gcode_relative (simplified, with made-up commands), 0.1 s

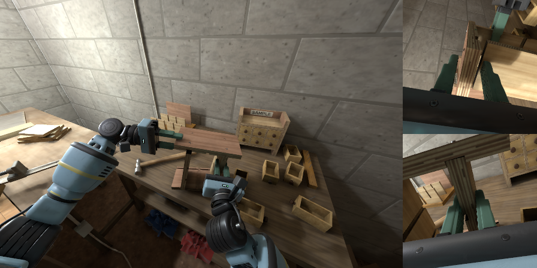R 528 -100 974, 99 -14 -1, -14 -97 -18, 18. L 558 42 1058, -14 -98 -15, 2 15 -99, 34. Base. Head -4 35. Camera 201 -7 1331, 82 -6 -57, -7 -100 0

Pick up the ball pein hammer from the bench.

T1 G91 G1 X0.0 Y0.0 Z0.0 A0.0 B0.0 C0.0 S0.2
T2 G91 G1 X0.0 Y-0.1 Z0.5 A0.0 B0.0 C0.0 S46.1
